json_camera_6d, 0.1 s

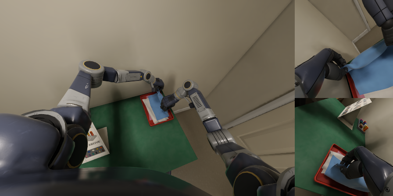R 142 82 714, 0 55 83, -97 20 -14, 0, tips 15 43 122, 21 57 124, 4 58 124, -12 54 121, -28 56 109. L 87 -64 813, -3 49 87, -94 29 -19, 0, tips 17 -45 122, 21 -59 124, 4 -59 125, -12 -56 122, -28 -58 109. Base. Head 12 56. Camera 758, 0 -56 -83
{"right": {"position": [0.142, 0.082, 0.714], "rotation": [0.245, 0.807, -0.538, -0.970, 0.203, -0.136], "gripper": 0.000, "thumb": [0.015, 0.043, 0.122], "index": [0.021, 0.057, 0.124], "middle": [0.004, 0.058, 0.124], "ring": [-0.012, 0.054, 0.121], "little": [-0.028, 0.056, 0.109]}, "left": {"position": [0.087, -0.064, 0.813], "rotation": [0.341, 0.825, -0.450, -0.940, 0.287, -0.187], "gripper": 0.000, "thumb": [0.017, -0.045, 0.122], "index": [0.021, -0.059, 0.124], "middle": [0.004, -0.059, 0.125], "ring": [-0.012, -0.056, 0.122], "little": [-0.028, -0.058, 0.109]}, "base": [0.000, 0.000, 0.000], "head": [0.210, 0.977]}

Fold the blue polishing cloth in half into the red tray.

{"right": {"position": [0.146, 0.086, 0.721], "rotation": [0.244, 0.807, -0.538, -0.970, 0.204, -0.135], "gripper": 0.000, "thumb": [0.017, 0.056, 0.116], "index": [0.020, 0.050, 0.121], "middle": [0.004, 0.054, 0.122], "ring": [-0.013, 0.055, 0.121], "little": [-0.028, 0.056, 0.109]}, "left": {"position": [0.092, -0.061, 0.820], "rotation": [0.342, 0.825, -0.450, -0.939, 0.288, -0.186], "gripper": 0.000, "thumb": [0.018, -0.058, 0.116], "index": [0.020, -0.050, 0.121], "middle": [0.004, -0.054, 0.123], "ring": [-0.012, -0.055, 0.122], "little": [-0.028, -0.058, 0.109]}, "base": [0.000, 0.000, 0.000], "head": [0.210, 0.977]}
